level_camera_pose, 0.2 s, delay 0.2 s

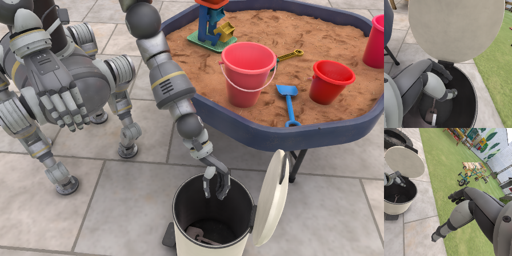R -231 385 417, 0 100 0, 64 0 -77, 81, tips 13 -10 103, 18 89 104, 3 90 105, -11 90 102, -24 88 86. L 64 717 423, -15 66 -73, -96 -29 -6, 24, tips 13 -21 104, 18 -57 105, 3 -58 105, -11 -58 102, -23 -60 92. Camera 1143, 0 73 69, 100 0 0
R442596354500600500564500423081t500500500i500500500m500500500r500500500l500500500 L516679356485566427404471494024t500500500i500500500m500500500r500500500l500500500

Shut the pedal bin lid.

L519662355483560422410458488047t500513500i500487500m500487500r500487500l500489500
